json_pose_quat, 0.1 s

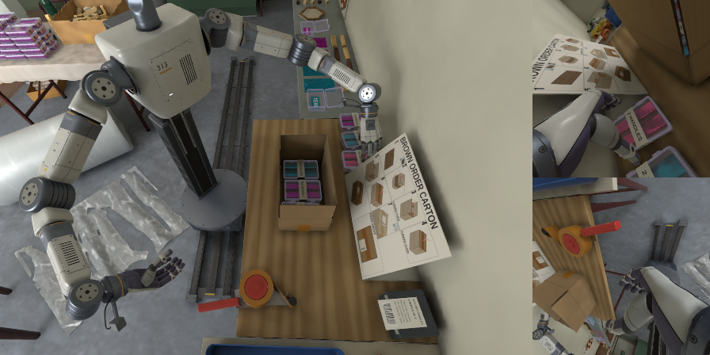R 505 -395 971, 1 100 -2, 12 -2 -99, 70, tips 15 4 124, 21 89 125, 4 89 125, -12 90 122, -27 89 109. L 677 399 896, 8 8 -99, -65 76 1, 96, tips 15 11 123, 21 -104 125, 4 -104 125, -12 -106 122, -28 -102 104. Base. Camera 884 -353 1719, -41 39 -82, 73 68 -5
{"right": {"position": [0.505, -0.395, 0.971], "rotation": [0.699, -0.712, -0.041, -0.044], "gripper": 0.070, "thumb": [0.015, 0.004, 0.124], "index": [0.021, 0.089, 0.125], "middle": [0.004, 0.089, 0.125], "ring": [-0.012, 0.090, 0.122], "little": [-0.027, 0.089, 0.109]}, "left": {"position": [0.677, 0.399, 0.896], "rotation": [0.049, -0.347, 0.936, 0.023], "gripper": 0.096, "thumb": [0.015, 0.011, 0.123], "index": [0.021, -0.104, 0.125], "middle": [0.004, -0.104, 0.125], "ring": [-0.012, -0.106, 0.122], "little": [-0.028, -0.102, 0.104]}, "base": [0.000, 0.000, 0.000]}

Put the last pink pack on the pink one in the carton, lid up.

{"right": {"position": [0.504, -0.395, 0.972], "rotation": [0.699, -0.712, -0.041, -0.045], "little": [-0.028, 0.092, 0.108]}, "left": {"position": [0.688, 0.400, 0.862], "rotation": [0.054, -0.348, 0.936, 0.024], "thumb": [0.015, 0.011, 0.124], "middle": [0.004, -0.105, 0.125], "little": [-0.028, -0.103, 0.103]}}
